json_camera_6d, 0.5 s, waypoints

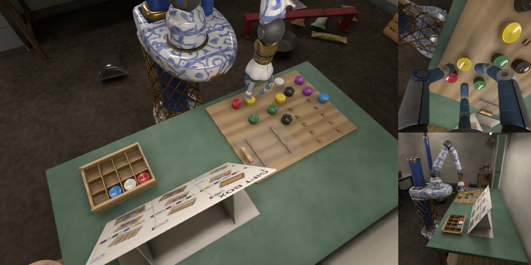R 203 -157 863, 0 53 85, 48 75 -47, 45, tips 0 -30 146, 26 15 146, -27 15 146. Base. Camera 1511, 0 -52 -85
{"arm": {"position": [0.203, -0.157, 0.863], "rotation": [0.880, -0.403, 0.253, 0.475, 0.746, -0.466], "gripper": 0.045, "thumb": [0.000, -0.030, 0.146], "index": [0.026, 0.015, 0.146], "middle": [-0.027, 0.015, 0.146]}, "base": [0.000, 0.000, 0.000]}

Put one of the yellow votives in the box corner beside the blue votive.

{"arm": {"position": [0.203, -0.130, 0.904], "rotation": [0.880, -0.403, 0.252, 0.476, 0.746, -0.466], "gripper": 0.051, "thumb": [0.000, -0.034, 0.146], "index": [0.029, 0.017, 0.146], "middle": [-0.029, 0.017, 0.146]}, "base": [0.000, 0.000, 0.000]}
